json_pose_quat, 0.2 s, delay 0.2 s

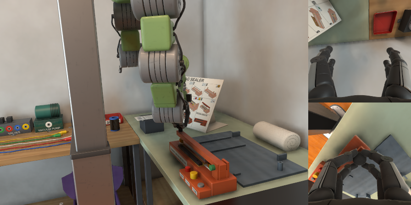R 263 155 130, 0 0 -100, 70 72 0, 6, tips 19 -11 145, 18 11 145, -18 11 145, -18 -12 145. L 184 770 329, 5 25 -97, -99 12 -2, 126, tips 18 74 147, 18 -74 147, -18 -74 147, -18 74 147. Base. Camera -116 -852 472, 25 94 -22, 96 -27 -6
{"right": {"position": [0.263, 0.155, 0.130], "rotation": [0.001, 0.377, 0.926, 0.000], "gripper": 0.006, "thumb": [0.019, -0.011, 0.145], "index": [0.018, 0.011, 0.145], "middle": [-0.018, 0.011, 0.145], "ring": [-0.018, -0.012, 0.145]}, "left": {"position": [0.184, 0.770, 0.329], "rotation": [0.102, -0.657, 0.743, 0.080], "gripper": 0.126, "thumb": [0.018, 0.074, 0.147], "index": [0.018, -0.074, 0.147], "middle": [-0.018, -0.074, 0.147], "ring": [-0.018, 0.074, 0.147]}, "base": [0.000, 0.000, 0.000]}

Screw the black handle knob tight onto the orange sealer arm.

{"right": {"position": [0.263, 0.155, 0.131], "rotation": [0.000, 0.530, 0.848, -0.002], "gripper": 0.000, "thumb": [0.018, 0.002, 0.138], "index": [0.019, -0.008, 0.136], "middle": [-0.017, -0.009, 0.134], "ring": [-0.017, 0.009, 0.135]}}
